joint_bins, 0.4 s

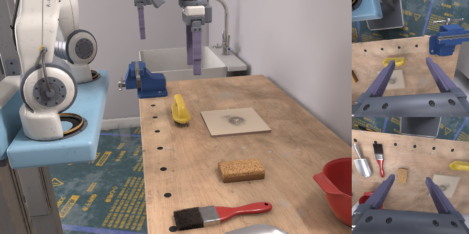R joints -15 3 111 0 66 15, 601 -100 297, 0 0 -100, 0 100 0, 80. L joints 39 -7 122 0 65 -39, 492 360 297, 0 0 -100, 0 100 0, 80. Torso joints 781. Camera 470 -896 519, 9 91 -41, 99 -12 -4

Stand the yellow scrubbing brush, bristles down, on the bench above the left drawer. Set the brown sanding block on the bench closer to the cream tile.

133 136 127 128 120 123 255 117 131 131 128 122 117 255 128
